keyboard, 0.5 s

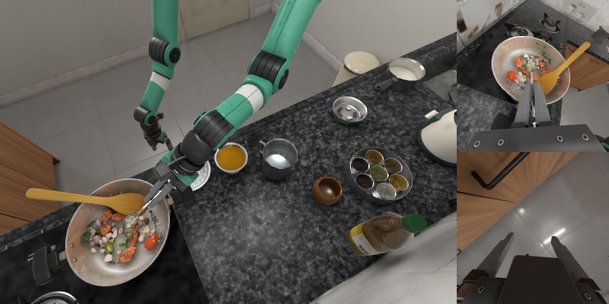R -346 897 515, -2 100 -3, -96 -1 29, 80. L -212 525 165, -67 65 -36, -69 -36 63, 6. Base. Camera 1595, -5 87 49, 100 5 0

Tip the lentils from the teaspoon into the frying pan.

L> a37 f6 s3 i39 q39 j21 x6
